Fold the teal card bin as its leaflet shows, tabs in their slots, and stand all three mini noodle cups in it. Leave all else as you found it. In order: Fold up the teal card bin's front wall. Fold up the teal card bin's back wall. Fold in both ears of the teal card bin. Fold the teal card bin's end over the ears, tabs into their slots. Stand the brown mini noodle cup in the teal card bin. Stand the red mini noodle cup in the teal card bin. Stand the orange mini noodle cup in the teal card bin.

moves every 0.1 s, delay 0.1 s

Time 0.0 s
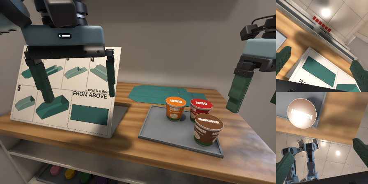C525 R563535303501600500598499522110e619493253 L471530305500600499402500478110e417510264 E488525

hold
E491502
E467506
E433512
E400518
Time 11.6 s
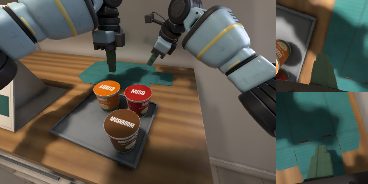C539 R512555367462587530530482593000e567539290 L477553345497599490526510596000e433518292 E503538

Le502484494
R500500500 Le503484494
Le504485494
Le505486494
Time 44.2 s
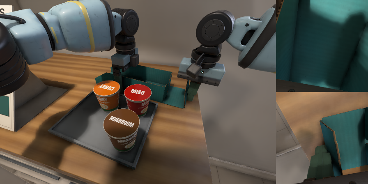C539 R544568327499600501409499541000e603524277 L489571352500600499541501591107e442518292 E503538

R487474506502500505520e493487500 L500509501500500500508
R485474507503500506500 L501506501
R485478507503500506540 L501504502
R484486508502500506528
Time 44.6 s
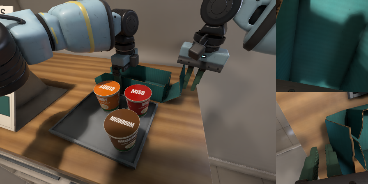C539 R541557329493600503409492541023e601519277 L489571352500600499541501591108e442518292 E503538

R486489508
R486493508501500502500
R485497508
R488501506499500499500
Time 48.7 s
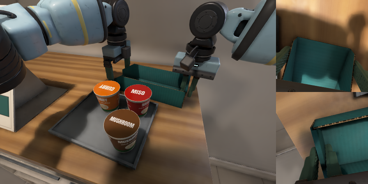C539 R541565328500600500409500541021e599521278 L481563356500600499542501591110e441516291 E503538

R499484500500500500513 L490462483
R500471500 L489463473
R499461499500500500511e492482497 L490466465
R494461495e489479497 L490467461
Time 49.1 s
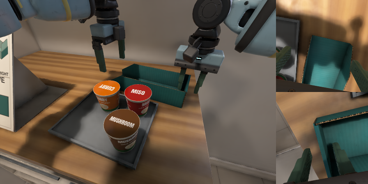C539 R541558328500600500409500541040e598518277 L477547349500600500542500591110e435506287 E503538

R487465489500500500509e489481497 L490467460
R476478481e489487499 L490468461
R467488473500500500507e488489500 L488469462e473487484
R461496468e486490501 L483474464e471494487
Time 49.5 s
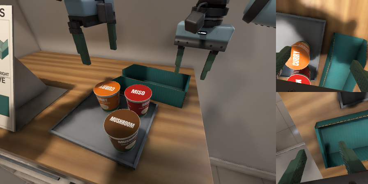C539 R536544324500600500409500542060e593510276 L473533333500600500542500591110e421495279 E503538

R458497466500500500508e483490501 L476480467e467501489
R457499465e479491503 L466488470
R458499465499500500508e478491502 L459494473
R458498465e475490501 L456497475e457515486
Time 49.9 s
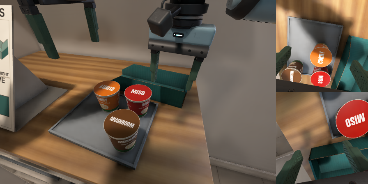C539 R518543309500600500409500542075e586506277 L463524318500600500542500591110e407494273 E503538

R458498465500500500507e473490501 L455499475
R459499467e471490500 L456500477
R463499470e472491499 L460499478e468514483
R472499477e479494499 L471499484
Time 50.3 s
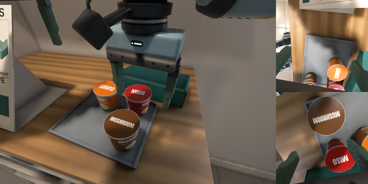C539 R501542294501600501409500542090e574501277 L444523308500600500541500591110e389500265 E503538

R482499485499499501500e486496499 L481500491
R492500493 L492500496
R498500498500500500503
hold
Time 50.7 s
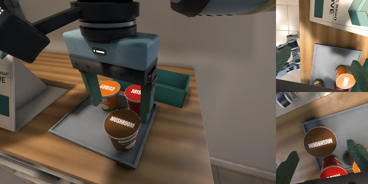C539 R492542287500600500409500541090e568499277 L435523303500600500542500591110e382503261 E503538

L500500500
hold
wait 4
R501500499
R501499499
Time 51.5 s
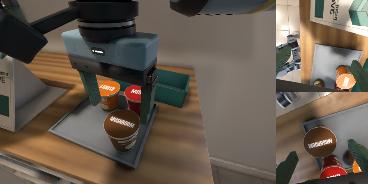C539 R492542287500600500409500541093e567499277 L435522303500600499542500591110e382503261 E503538

hold
hold
hold
R500505500
R500512500
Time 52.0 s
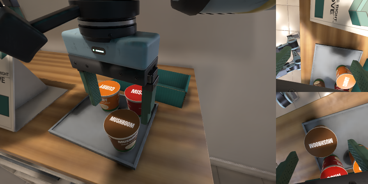C539 R492542287500600500409500541093e568499277 L435522303500600500542500591110e382503261 E503538

R501520500
R501523500
R501521499
R501514499e503504502
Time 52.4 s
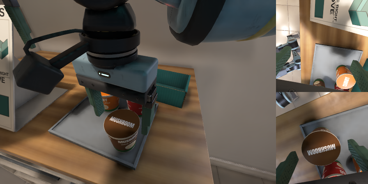C539 R493550287500600500409500541093e569503279 L435522303500600499542500591110e382503261 E503538

R501507500e502500500
hold
hold
R500500500499500500470
hold
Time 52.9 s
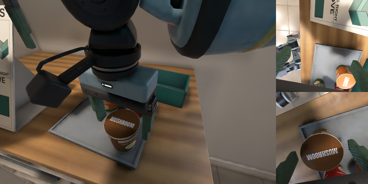C539 R493553287500600500409500541093e569504279 L435523303500600500542500591110e382503261 E503538

hold
hold
hold
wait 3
R500492500
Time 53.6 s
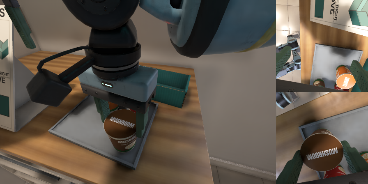C539 R493553287500600499409500541070e569504279 L435523303500600499542500591110e382503261 E503538

R500482500
R499468500
R501458500e497482489
R508457502500503500500e503481487
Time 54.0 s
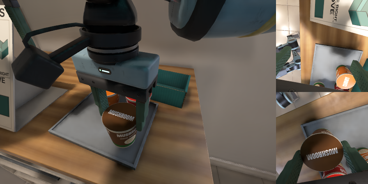C539 R493546287500600499409500541070e569502278 L435523303500600499542500591110e382503261 E503538

R518463505500506500500e511485489
R532478509500510500500e525493492
R543491514500513500500e536499493
R545499521500516500500e536505495
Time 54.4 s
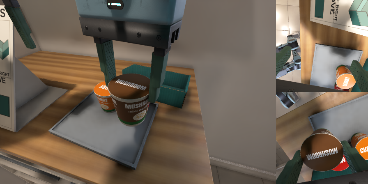C539 R498531288500600500412500547070e573495274 L435523303500600500542500591110e382503261 E503538

R539501529500518500500e527506496
R530502540500519499500e513506500
R523502547500520499500e501505504
R519502551500520500500e493506507
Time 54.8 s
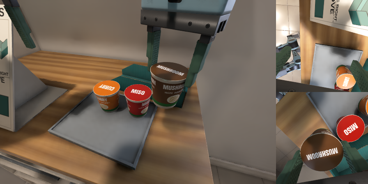C539 R517530301499600500428500570070e585497272 L435522303500600500542500591110e382503261 E503538

R517503552501520500500e488506508
R516503551501519499500e482506509
R515502547501518499500e480506509
R511501535501513500500e483505507
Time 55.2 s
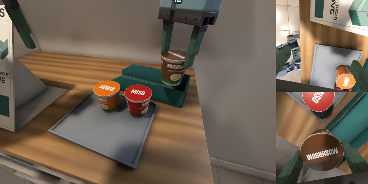C539 R525531323500600499452500588070e580500275 L435523303500600500542500591110e382503261 E503538

R507501523501509500500e487503505
R503500511
hold
R499500501500500500500
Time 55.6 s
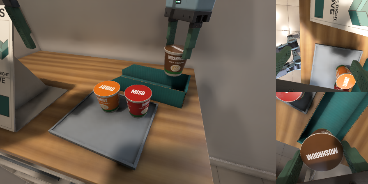C539 R528532334500600500465500594070e575502278 L435523303500600500542500591110e382503261 E503538

R499501500
R499502500
R500508500
R500517500
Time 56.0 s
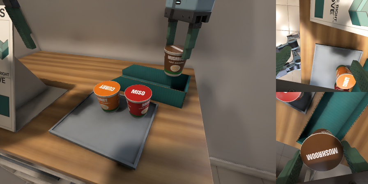C539 R528532334500600500465500594070e575502278 L435523303500600499542500591110e382503261 E503538

R500531501
R500541501e514515505
R500542501e513515504
R500534501
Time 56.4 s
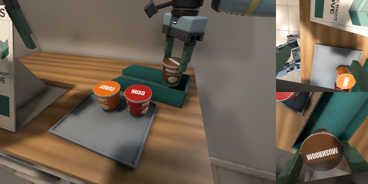C539 R528542334500600500465500594070e579507279 L435523303500600500542500591110e382504261 E503538

R500521500
R500510500
R500503500
hold
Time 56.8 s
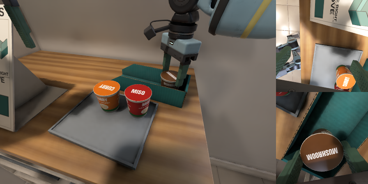C539 R528554334499600500465500594070e582511281 L435522303500600499542500591110e382503261 E503538

hold
R500501500500500500514
R500501500500500500510
hold
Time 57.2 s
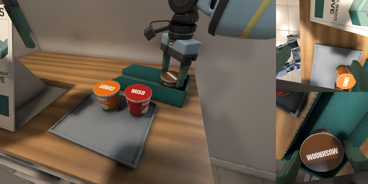C539 R528554334500600500465500594083e582511281 L435522303500600500542500591110e382503261 E503538

R500500500
R500497500
R500491500
R498482498500502500500
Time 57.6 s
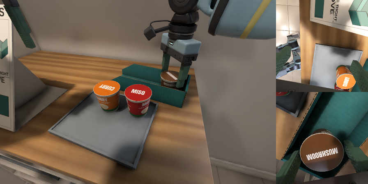C539 R528554334500600500465500594080e582511281 L435522303500600499542500591110e382503261 E503538

R495474496501504501500
R488473489501510503504e497484493
R479480481501518505500e502484491
R471489474501525507504e506487491
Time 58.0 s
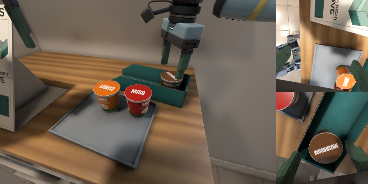C539 R526545332498600501472499596083e581507279 L435522303500600499542500591110e382503261 E503538

R466496468501530509500e508494495
R464498466500532510504e508504500
R465499467499531510500e505510504
R471500474499525509500e502508504
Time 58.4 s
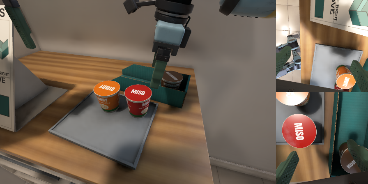C539 R510542317485599507519496598091e583504277 L435523303500600499542500591110e382503261 E503538

R480500482499518506500
R489500490498510504500
R495500496499504502500
hold
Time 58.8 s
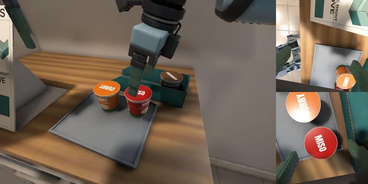C539 R502542311479597510541500591091e584506278 L435523303500600500542500591110e382503261 E503538

hold
hold
R499505500
R498511501
R497518501
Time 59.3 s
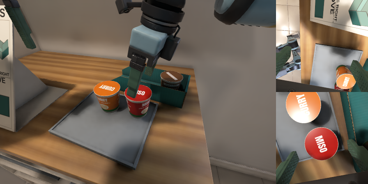C539 R502543311479597510542500591091e584506278 L435523303500600500542500591110e382503261 E503538

R495523501
R496521501
R497515501
R499508501
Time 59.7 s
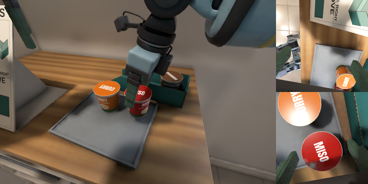C539 R500552311479597510541500591091e583510280 L435523303500600499542500591110e382503261 E503538

hold
hold
R500499500500500500472
hold
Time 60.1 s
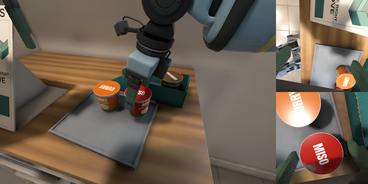C539 R500553311479597510541500591091e583511280 L435523303500600500542500591110e382503261 E503538

hold
hold
hold
hold
R500492500
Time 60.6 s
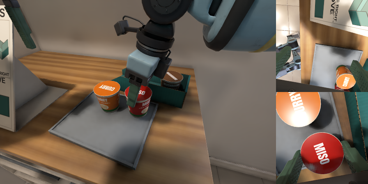C539 R500553311479597510541500591069e583511280 L435523303500600499542500591110e382503261 E503538

R500482500e497490496
R500467500e494483493
R499457501e491486495
R496457507500504500500e483490499
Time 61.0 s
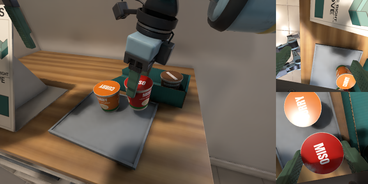C539 R500542311479597510542500591069e582507279 L435522303500600499542500591110e382503261 E503538

R492466517499510499500
R486480530499518499500
R484492541499525499500
R493501544500528499500
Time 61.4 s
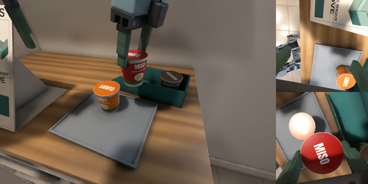C539 R497530318482598511554501584069e571503278 L435523303500600500542500591110e382503261 E503538

R507503543501529499500
R524503539502529500500
R534503534502527501500e507500500
R531502525502520501500
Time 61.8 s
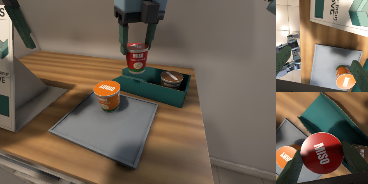C539 R501531338489598518586500550069e560503279 L435523303500600499542500591110e382503261 E503538

R520501516501513500500
R509501507500507500500
R503500502
hold
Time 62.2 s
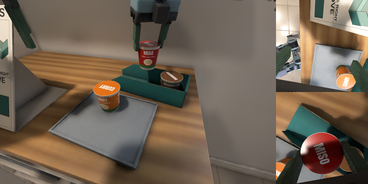C539 R508532344492597521594501535069e563504279 L435523303500600500542500591110e382503261 E503538

hold
R500508500
R500519500
R500533501
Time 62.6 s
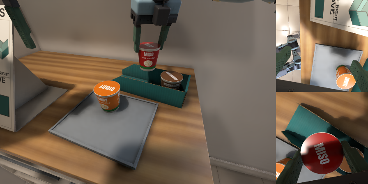C539 R508534344492597521594500535069e564504280 L435523303500600500542500591110e382503261 E503538

R500541501e515514506
R500540500
R500533499
R500522499
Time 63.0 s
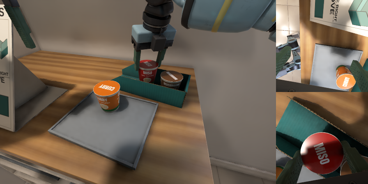C539 R508550344492597521594501535069e570510282 L435522303500600499542500591110e382503261 E503538

R500511500
hold
R500501500
hold
hold
